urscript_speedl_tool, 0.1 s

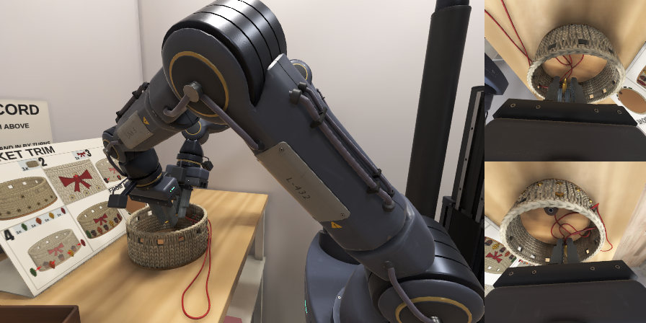R -162 256 587, -15 92 -37, 92 0 -39, 7. L -179 254 547, 17 90 39, -92 0 39, 22. Base. Camera 347, 0 20 98, 100 -1 0

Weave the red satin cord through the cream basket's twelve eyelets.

speedl(in_tool([0.010, 0.000, 0.019, -0.14, 0.00, -0.32]), a=5) # right
rq_move(255) # right
speedl(in_tool([0.003, -0.017, -0.059, -0.15, 0.00, -0.34]), a=5) # left
rq_move(204) # left
set_base([0.000, 0.000, 0.00])
